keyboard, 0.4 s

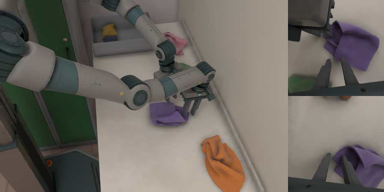R 196 1012 829, -15 99 -1, -94 -14 -30, 33. L 115 974 896, 14 98 -12, -84 5 -54, 30. Base. Camera 1029, -1 73 68, 100 1 0

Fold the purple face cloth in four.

R> a5 f1 s2 x18
